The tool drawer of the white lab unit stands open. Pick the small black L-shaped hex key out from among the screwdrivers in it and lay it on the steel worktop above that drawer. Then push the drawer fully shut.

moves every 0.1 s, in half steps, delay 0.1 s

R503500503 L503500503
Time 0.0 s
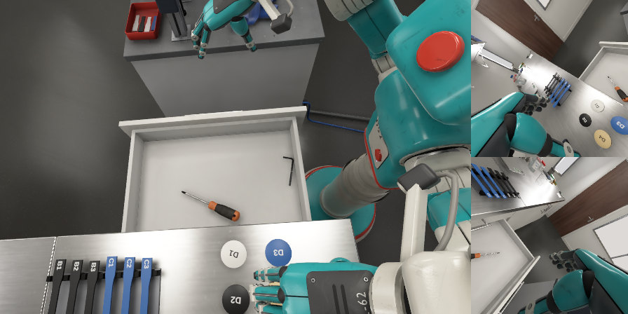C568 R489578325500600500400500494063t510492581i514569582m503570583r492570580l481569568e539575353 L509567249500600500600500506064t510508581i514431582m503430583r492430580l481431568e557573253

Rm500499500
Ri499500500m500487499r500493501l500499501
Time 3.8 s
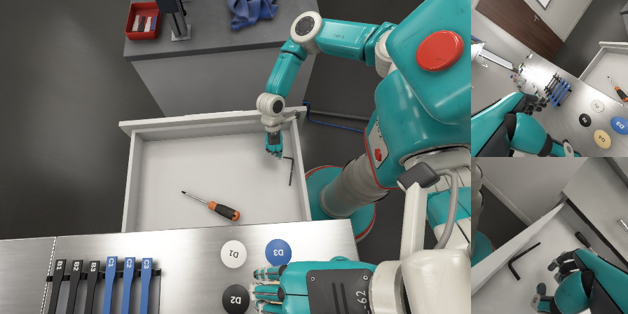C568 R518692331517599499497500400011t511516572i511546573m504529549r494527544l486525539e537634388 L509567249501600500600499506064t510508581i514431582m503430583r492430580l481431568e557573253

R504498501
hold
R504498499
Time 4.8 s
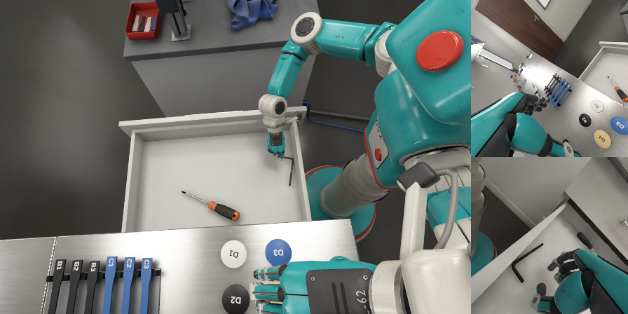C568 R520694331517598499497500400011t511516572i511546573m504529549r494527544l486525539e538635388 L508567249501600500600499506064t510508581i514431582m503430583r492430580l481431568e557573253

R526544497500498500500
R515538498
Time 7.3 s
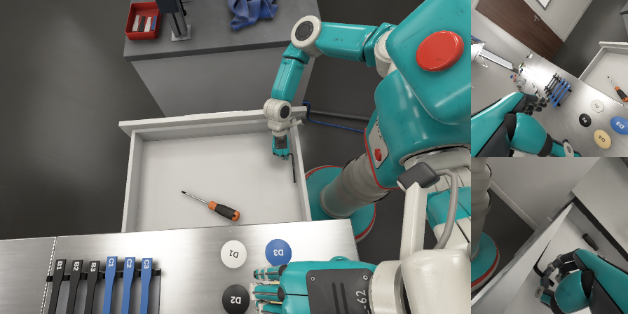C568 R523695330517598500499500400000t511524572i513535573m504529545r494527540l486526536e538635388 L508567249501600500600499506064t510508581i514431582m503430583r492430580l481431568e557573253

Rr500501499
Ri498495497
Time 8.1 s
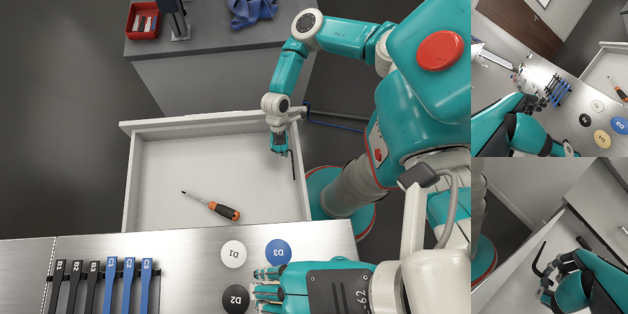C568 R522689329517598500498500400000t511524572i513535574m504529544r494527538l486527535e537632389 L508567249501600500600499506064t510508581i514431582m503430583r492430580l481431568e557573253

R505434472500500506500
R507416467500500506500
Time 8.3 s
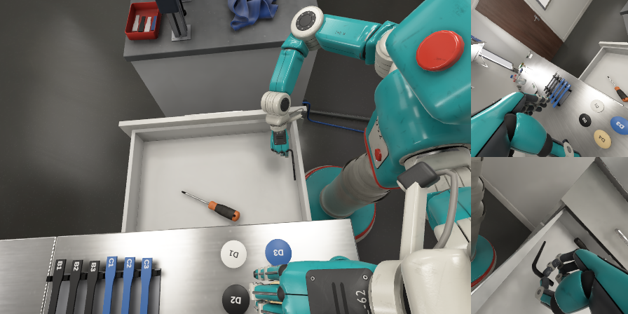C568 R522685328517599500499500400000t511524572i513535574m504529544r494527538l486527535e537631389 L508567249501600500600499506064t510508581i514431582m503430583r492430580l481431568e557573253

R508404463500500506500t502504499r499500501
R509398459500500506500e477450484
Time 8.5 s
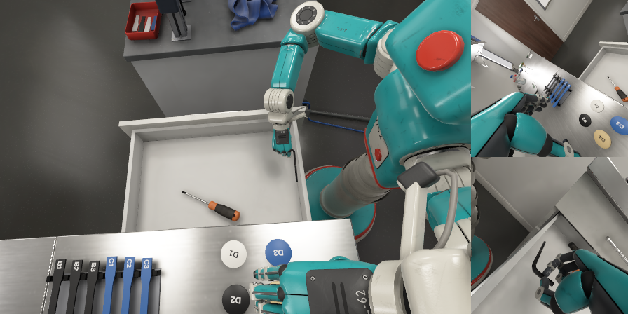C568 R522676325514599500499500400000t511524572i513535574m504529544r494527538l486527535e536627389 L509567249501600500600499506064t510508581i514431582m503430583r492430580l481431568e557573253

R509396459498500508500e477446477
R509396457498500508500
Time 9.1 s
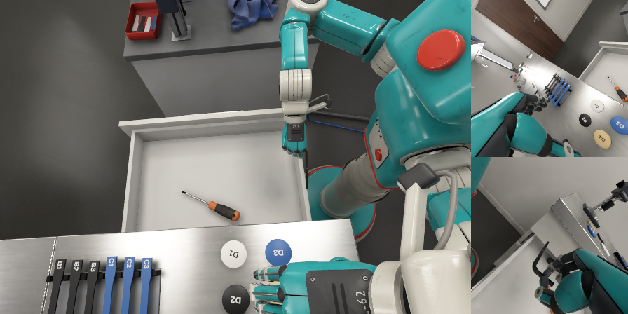C568 R524643311506600500498500400000t512524572i512535573m504529544r493527539l486527535e529610381 L508567249501600500600499506064t510508581i514431582m503430583r492430580l481431568e557573253

R508406446498498506500e490442444
R510422432498498506500
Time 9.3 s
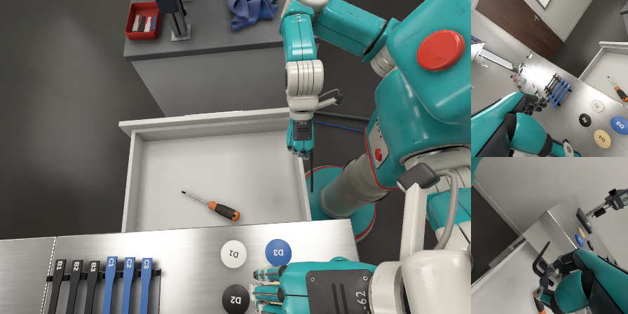C568 R525632306504600500498501400000t512524572i512535573m504529544r493527539l486527535e528604376 L509567249501600500600499506064t510508581i514431582m503430583r492430580l481431568e557573253

R513444414498500506500
R514470402i501495496
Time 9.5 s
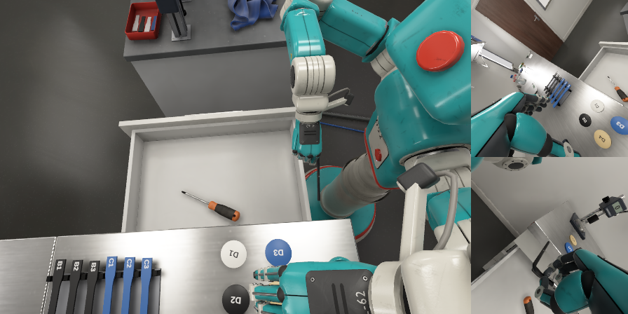C568 R525624299502600500499500400000t512524572i512535573m504529544r493527539l486527535e527597369 L508567249501600500600499506064t510508581i514431582m503430583r492430580l481431568e557573253

R515492396499500502500t501505498i501494496m500500499r500500499
R514504394t501506498i501493496e507490396
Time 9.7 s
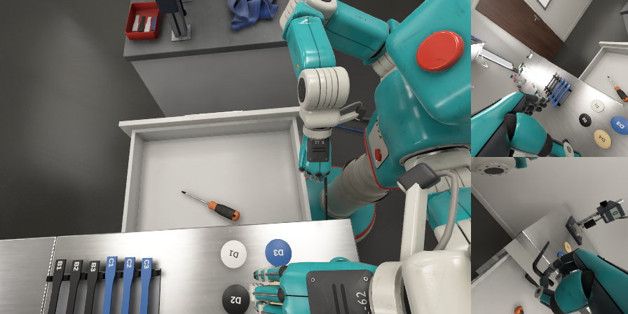C568 R527620288501600500499500400000t512524572i512535573m504529544r493527539l486527535e526594358 L509567249500600500600499506064t510508581i514431582m503430583r492430580l481431568e557573253

R513508396t501507497i502492495m500500498r500501498l500501499e521488398
R511518412t501508496i501491494e521500413
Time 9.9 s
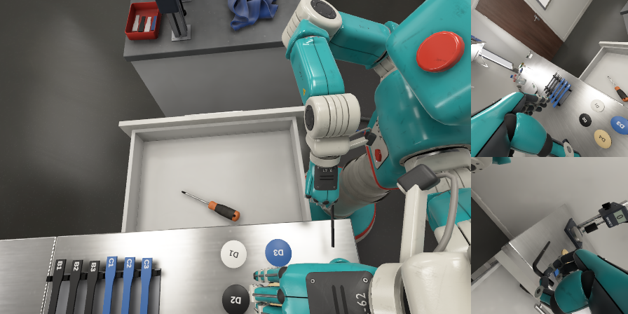C568 R528620277501600500499500400000t512524572i513535573m504529543r493527539l486527535e527593347 L508567249501600500600499506064t510508581i514431582m503430583r492430580l481431568e557573253

R509532436i500491493
R505538464m500501499
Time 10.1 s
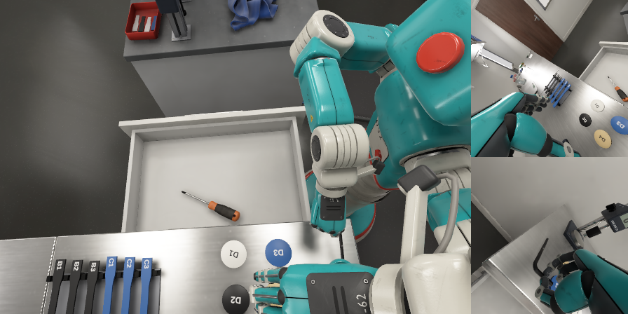C568 R529622266500600501499501400000t512524572i513535573m504529542r493528538l486527534e530592337 L509567249501600500600499506064t510508581i514431582m503430583r492430580l481431568e557573254

R502538486t501506497i501492494
R502534499t501504498i501494496
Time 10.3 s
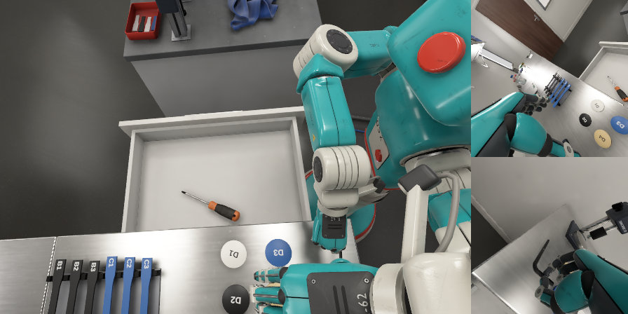C568 R530626262500600500499500400000t512524572i513535573m504529542r493528537l486528534e530594333 L509567249501600500600499506064t510508581i514431582m503430583r492430580l481431568e557573253

R503532503t501503499i500495497m500500501
R501530502m500499502r500500501l500499501
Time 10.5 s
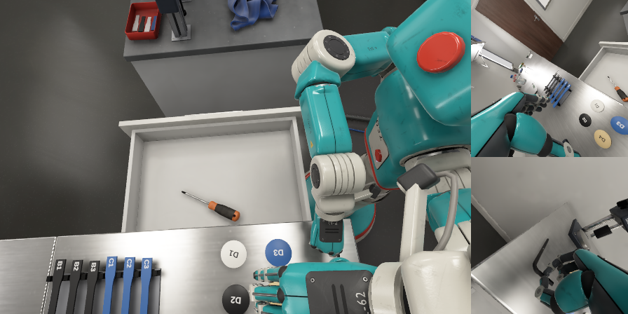C568 R530631261500600500499500400000t512524572i514535573m504530541r493528537l486528534e529596332 L508567249501600500600499506064t510508581i514431582m503430583r492430580l481431568e557573253

R501528502
R503520503i501496497r500499501
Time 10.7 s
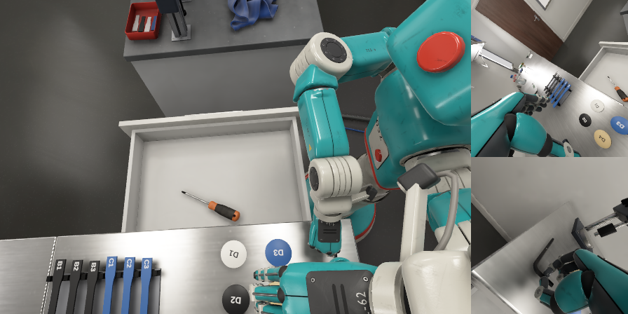C568 R530633261500600500499500400000t512524572i512534573m504529542r493528538l485527534e529597332 L509567249501600500600499506064t510508581i514431582m503430583r492430580l481431568e557573253

hold
hold
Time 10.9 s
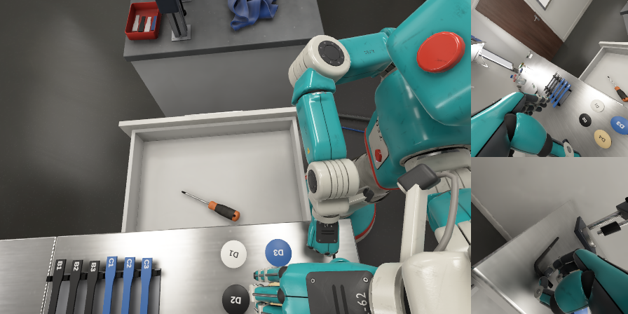C568 R530636261500600500499500400000t512524572i512534573m504529543r493528539l485527535e529598332 L508567249501600500600499506064t510508581i514431582m503430583r492430580l481431568e557573253

hold
hold
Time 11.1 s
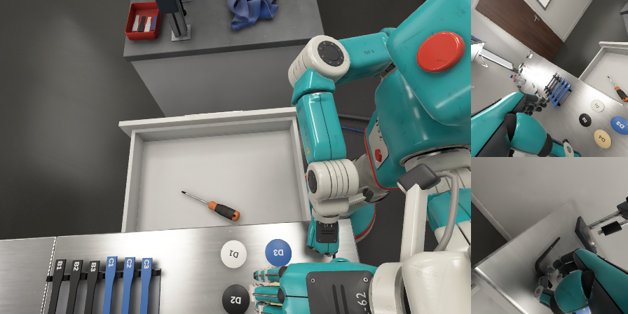C568 R530636261500600500499500400000t512524572i512534573m504529543r493527539l485527535e528598332 L509567249501600500600499506064t510508581i514431582m503430583r492430580l481431568e557573253

hold
R501500504
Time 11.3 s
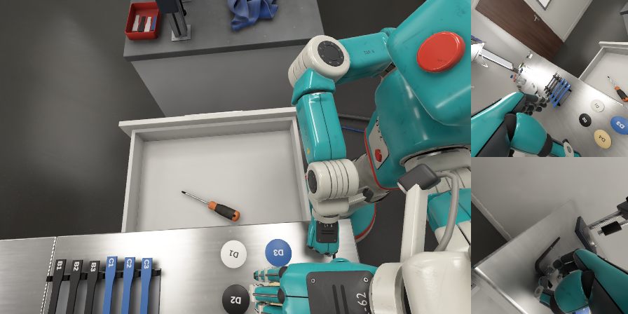C568 R530636261500600500499500400000t512524572i512534573m504529543r493527539l485527535e528598332 L509567249501600500600499506064t510508581i514431582m503430583r492430580l481431568e557573253

hold
hold
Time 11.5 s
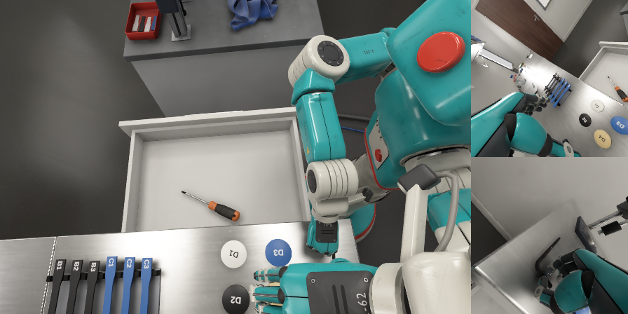C568 R530636261500600500499500400000t512524572i512534573m504529543r493527539l485527535e528598333 L509567249501600500600499506064t510508581i514431582m503430583r492430580l481431568e557573253

hold
Rt500502499i500498499
Rt499500500i500499500
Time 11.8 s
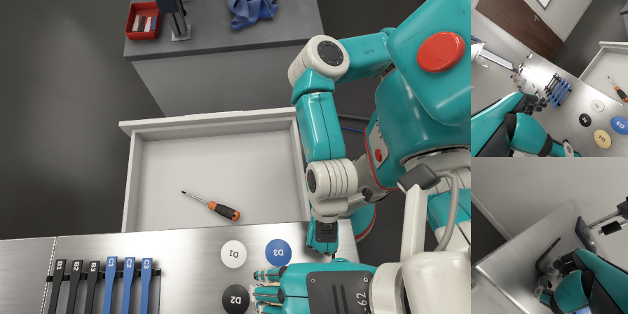C568 R530636261500600500499500400000t512524572i512534573m504529543r493527539l485527535e528598333 L509567249501600500600499506064t510508581i514431582m503430583r492430580l481431568e557573253

Rt500498500i500502500
Rt500496500i499504500
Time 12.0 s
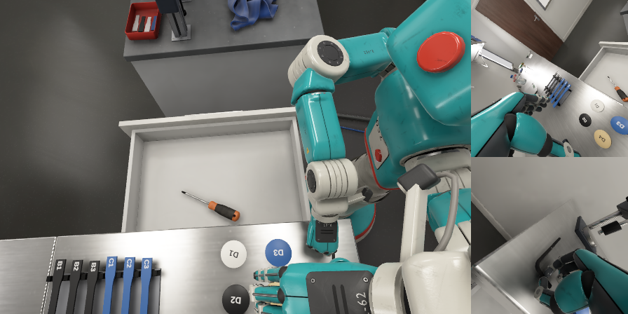C568 R530636261500600500499500400000t512523573i512535573m504529543r493527539l485527535e528598333 L508567249501600500600499506064t510508581i514431582m503430583r492430580l481431568e557573253

Rt500491500i499511499m500500501r500500501l500500501
Rt499494500i499509500m500500503r500499503l501499502
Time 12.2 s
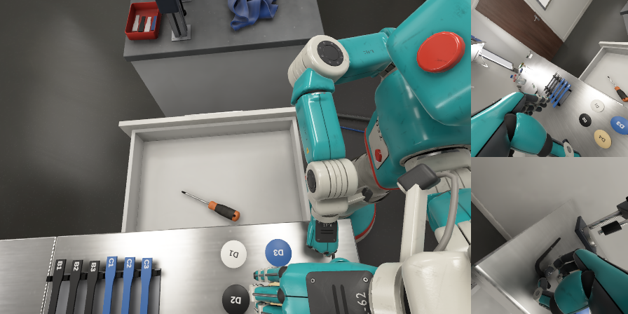C568 R530636261500600500499500400002t512521572i512537573m504529543r493527539l485527535e528598333 L508567249501600500600499506064t510508581i514431582m503430583r492430580l481431568e557573253

Rt499497500m500500504l501499503
Rm500500504r500500503
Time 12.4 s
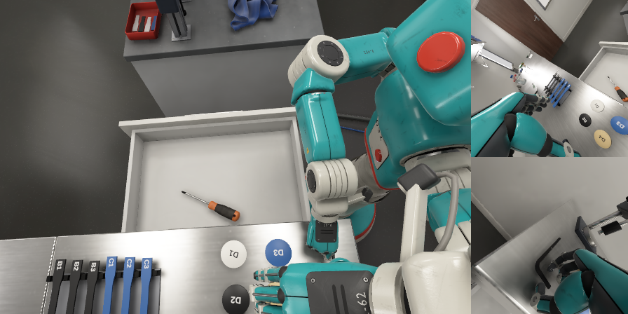C568 R530636261500600500499500400010t512516573i511544573m504529545r493527541l486526536e528598333 L509567249501600500600499506064t510508581i514431582m503430583r492430580l481431568e557573253

R503490503i500501500r500500501l500500502
R503472503r500500501
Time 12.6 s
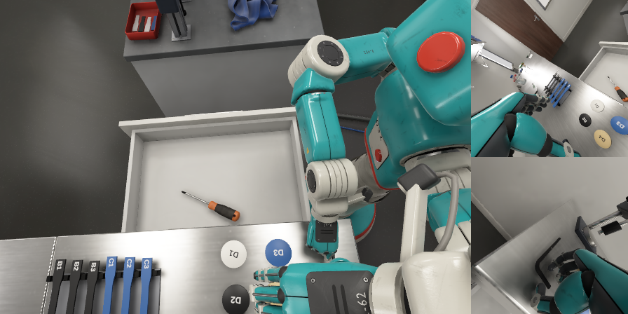C568 R530636262500600500499500400011t511516572i511545573m504529548r493527542l486526538e528598333 L508567249501600500600499506064t510508581i514431582m503430583r492430580l481431568e557573253

R498458516500502500500r500500501
R489454541498506499500m500500501
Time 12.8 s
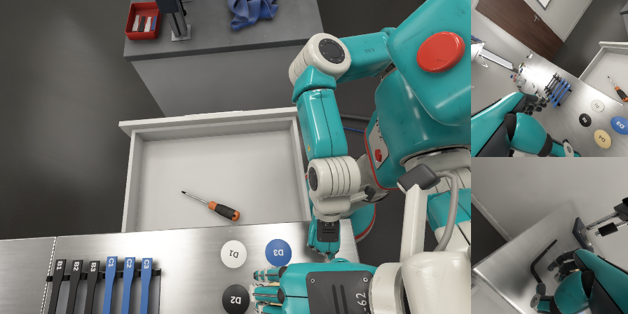C568 R529631262500600500499500400011t511516572i511545573m504529548r493527543l486526539e529596334 L509567249501600500600499506064t510508581i514431582m503430583r492430580l481431568e557573253

R481468571496512501500
R474494599496516501500
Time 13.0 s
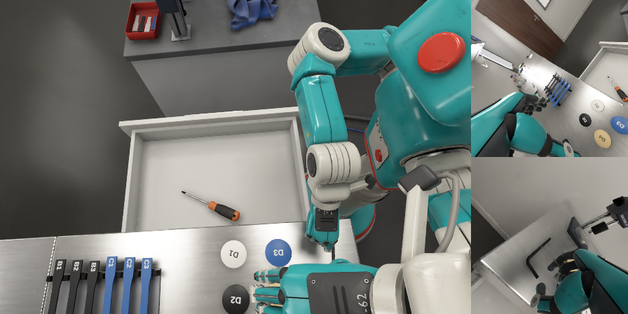C568 R527627269500600498495498400011t511516572i511545573m504529549r493527543l486526539e527594341 L509567249501600500600499506064t510508581i514431582m503430583r492430580l481431568e557573253

R469518616496518501500
R470536620494518500500e497516619
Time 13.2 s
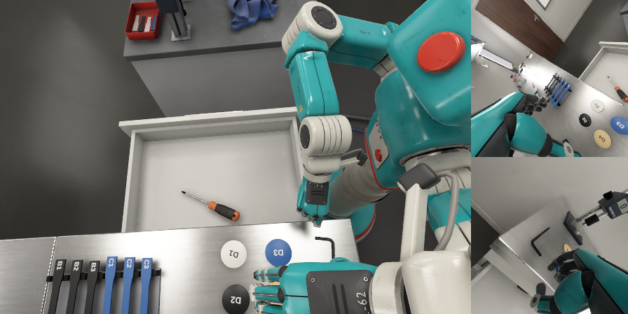C568 R524628278500600497490497401011t511516572i511545573m504529549r493527543l486526539e526594347 L508567249501600500600499506064t510508581i514431582m503430583r492430580l481431568e557573253

R472544621494518500500
R474548621496518501500
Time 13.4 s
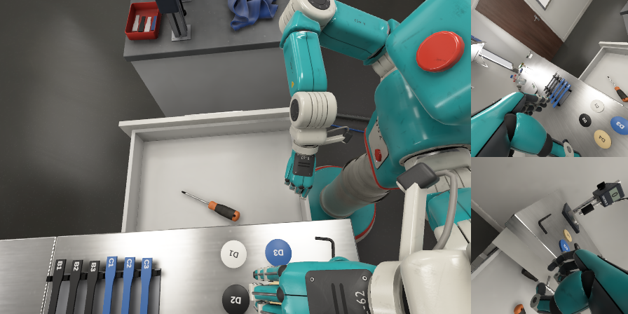C568 R521632291499600494483494402011t511516572i511545573m504529549r493527543l486526539e526595361 L508567249501600500600499506064t510508581i514431582m503430583r492430580l481431568e557573253

R476550622496518501500
R477550622496518501500
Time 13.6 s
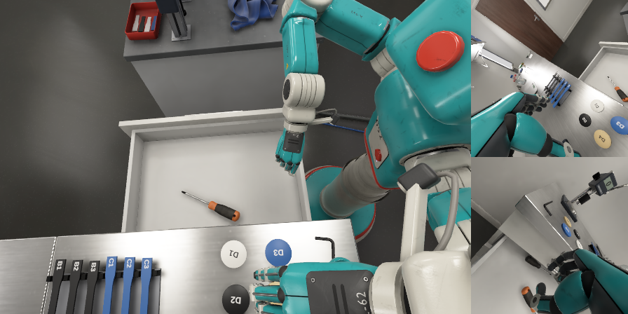C568 R517639307498600492475492404011t511516572i511545573m504529549r493527543l486526539e530602380 L509567249501600501600499506064t510508581i514431582m503430583r492430580l481431568e557573253

R479550623496518501500e565546598
R482550621495516503500e576544587
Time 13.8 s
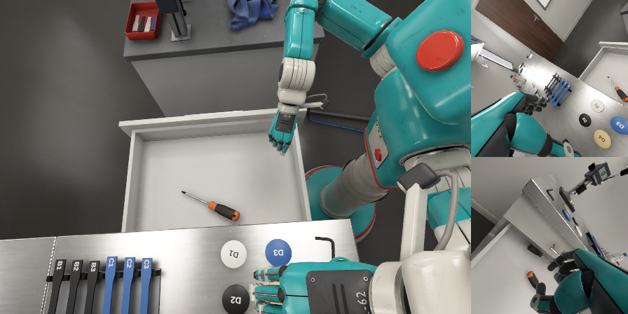C568 R515643317498600490470490405011t511516572i511545573m504529549r493527543l486526539e533605386 L509567249501600500600499506064t510508581i514431582m503430583r492430580l481431568e557573253

R486550621497516503500e584544574
R490550624498516501500e588540559
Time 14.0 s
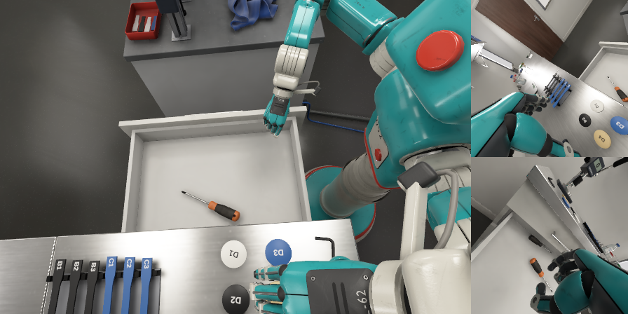C568 R513650333496599488463488408011t511516572i511545573m504529549r493527543l486526539e547612400 L509567249501600500600499506064t510508581i514431582m503430583r492430580l481431568e557573253

R492550622498516501500
R494550623498514501500
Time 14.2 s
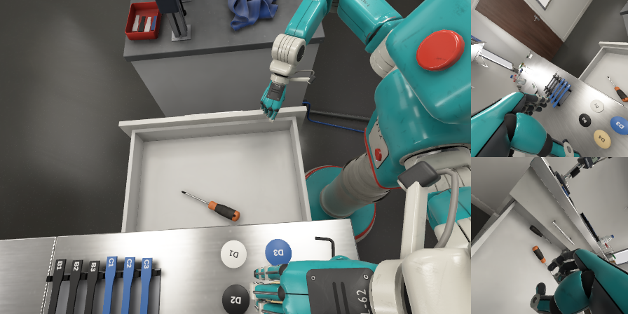C568 R512654343495599487459486410011t511516572i511545573m504529549r493527543l486526539e552614403 L509567249501600500600499506064t510508581i514431582m503430583r492430580l481431568e557573253

R496550621498512501500
R497550619497512503500
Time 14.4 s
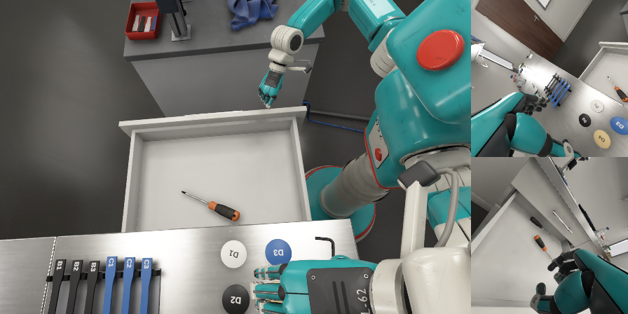C568 R511660356494599486455485412011t511516572i511545573m504529549r493527543l486526539e561617406 L509567249501600500600499506064t510508581i514431582m503430583r492430580l481431568e557573253

R497560603499512504500
R498576576499508502500
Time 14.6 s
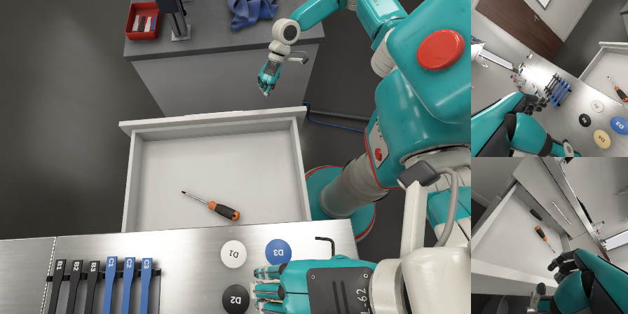C568 R511666369492599485451483415011t511516572i511545573m504529549r493527543l486526539e567618407 L509567249501600500600499506064t510508581i514431582m503430583r492430580l481431568e557573253

R501586544499504502500
R502590517
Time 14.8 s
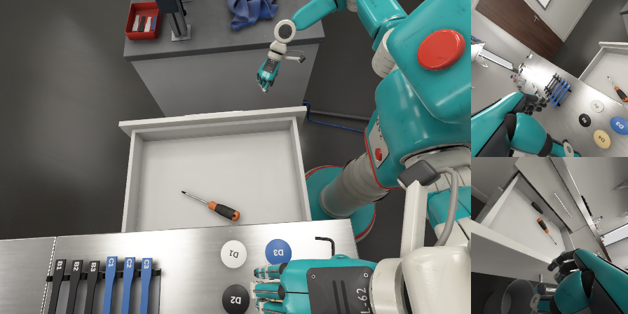C568 R510677376492598484448482416011t511516572i511545573m504529549r493527543l486526539e566620407 L508567249501600500600499506064t510508581i514431582m503430583r492430580l481431568e557573253

R502580501
R503560497502500501500
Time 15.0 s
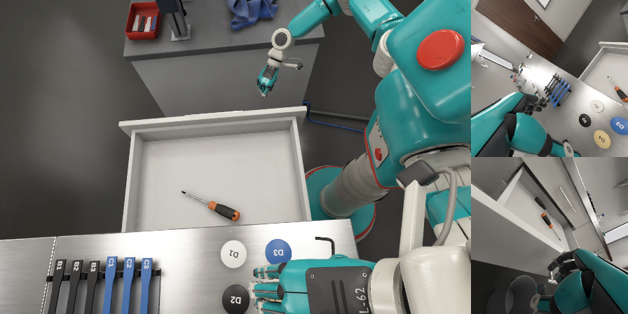C568 R510684377491598485448482416011t511516572i511545573m504529549r493527543l486526539e564621407 L508567249501600500600499506064t510508581i514431582m503430583r492430580l481431568e557573253

R503536497
R503514497
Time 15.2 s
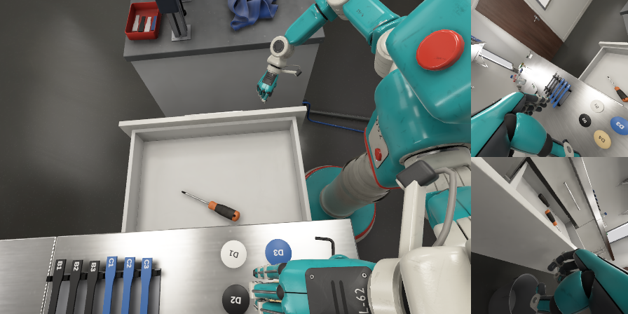C568 R510690377491598485448483416011t511516572i511545573m504529549r493527543l486526539e560623406 L508567249501600500600499506064t510508581i514431582m503430583r492430580l481431568e557573253

R501502498
R501498498
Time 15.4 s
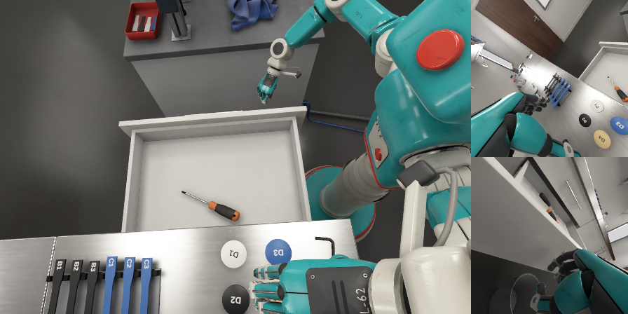C568 R511691377491598485448483416011t511516572i511545573m504529549r493527543l486526539e559624405 L509567249501600500600499506064t510508581i514431582m503430583r492430580l481431568e557573253

hold
R502498492
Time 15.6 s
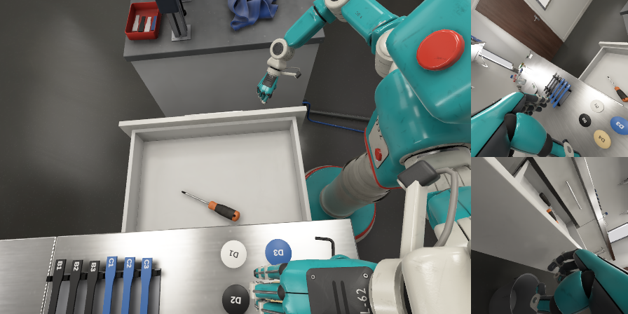C568 R510691376491598485448483416011t511516572i511545573m504529549r493527543l486526539e559624405 L509567249501600500600499506064t510508581i514431582m503430583r492430580l481431568e557573253

R503498482500498500500
R503498466499496502500
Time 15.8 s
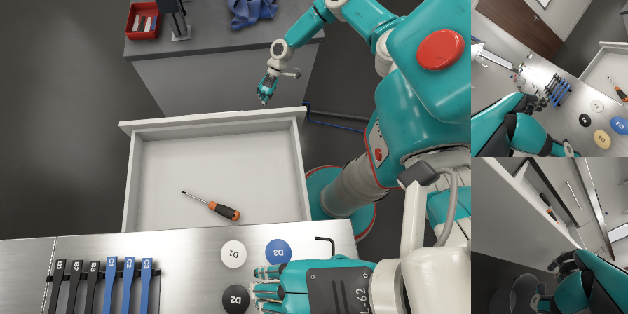C568 R510691376491599485448483416011t511516572i511545573m504529549r493527543l486526539e559624405 L509567249501600500600499506064t510508581i514431582m503430583r492430580l481431568e557573253

R505498450499494502500
R506498433498492499500e488514493
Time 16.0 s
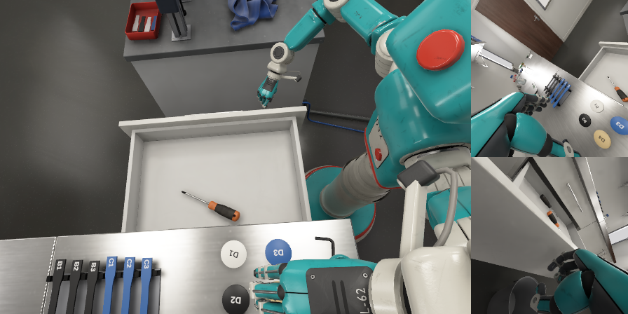C568 R511691371491598485450482415011t511516572i511545573m504529549r493527543l486526539e559625405 L509567249501600500600499506064t510508581i514431582m503430583r492430580l481431568e557573253

R506498417498492501500
R509500399498490501500
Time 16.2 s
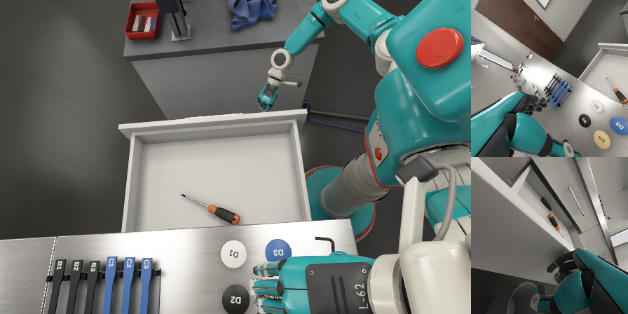C568 R511691365492598484452481414010t511516572i511543572m504529549r493527543l486526539e558626404 L508567250501600500600499506064t510508581i514431582m503430583r492430580l481431568e557573253

R510498393499488502500i500503501 L503502495
R510498393499488502500i500504501
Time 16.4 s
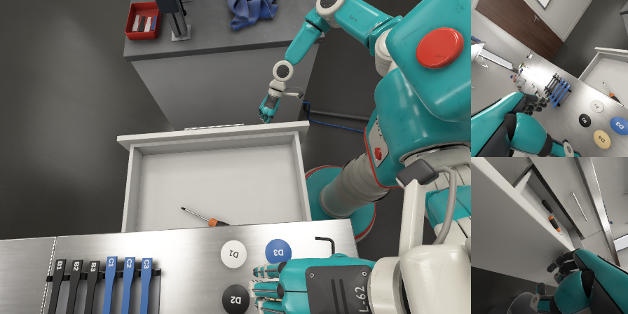C568 R512691351492598482456480412010t511516572i511544573m504529549r493527543l486526539e551627401 L508567249501600500600499506064t510508581i514431582m503430583r492430580l481431568e557573253

R510496395498488501500
R509496397498488501500i500504500 L504500499
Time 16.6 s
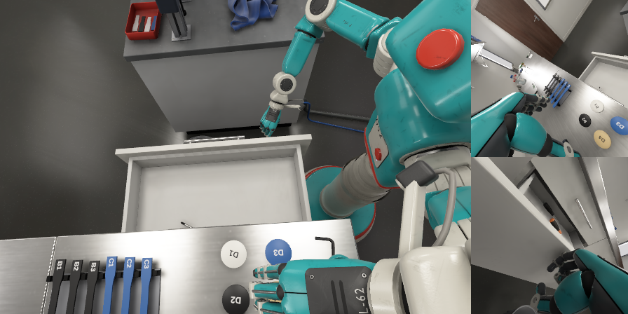C568 R512691343492598481458479411010t511516572i511544573m504529549r493527543l486526539e547626399 L508567249501600500600499506064t510508581i514431582m503430583r492430580l481431568e557573253

R509496399499490502500e418482420
R509496399499490502500e432492415
